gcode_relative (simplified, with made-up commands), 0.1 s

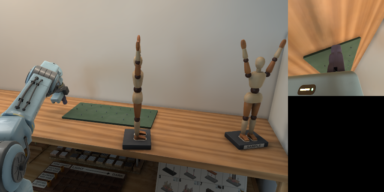R 789 272 53, 35 -7 -93, 93 13 34, 0. Camera -297 -430 541, 91 22 -34, 24 -97 2

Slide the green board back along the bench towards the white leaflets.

G91 G1 X0.1 Y0.5 Z-2.7
